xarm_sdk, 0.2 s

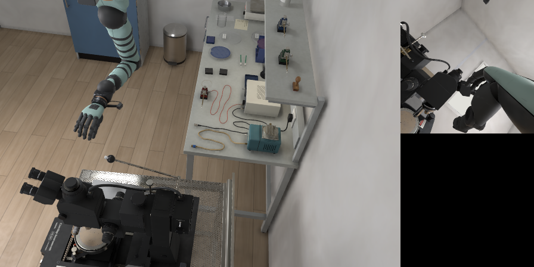R 393 -17 440, 73 -13 -67, 68 7 73, 73, tips 15 3 124, 24 91 125, 5 91 125, -15 91 122, -37 91 108. Base. Camera 1290 467 1548, -67 -3 -75, -12 99 6
arm.set_servo_cartesian([393.3, -17.5, 439.8, 132.6, 8.2, 87.0])
arm.set_gripper_position(646)
arm.move_thumb(15.3, 2.7, 124.0)
arm.move_index(24.5, 90.7, 125.3)
arm.move_middle(5.0, 90.7, 125.3)
arm.move_ring(-14.7, 91.2, 121.8)
arm.move_little(-37.3, 90.8, 108.5)
base.move(0.0, 0.0, 0.0)

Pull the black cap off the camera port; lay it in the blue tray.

arm.set_servo_cartesian([429.3, 8.7, 468.5, 134.0, 5.4, 90.2])
arm.move_thumb(15.4, 2.4, 124.0)
arm.move_index(24.5, 90.4, 125.0)
arm.move_middle(5.0, 90.9, 125.3)
arm.move_ring(-14.9, 91.5, 121.8)
arm.move_little(-36.7, 90.9, 108.6)
